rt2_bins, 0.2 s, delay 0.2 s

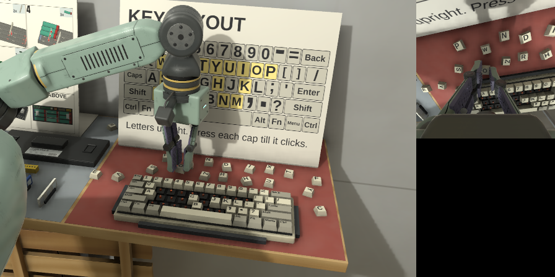R 574 -312 39, 0 0 -100, -39 -92 0, 13. Camera -89 -306 474, 86 -7 -50, -6 -100 4

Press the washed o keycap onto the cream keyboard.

0 105 106 132 128 128 140 255
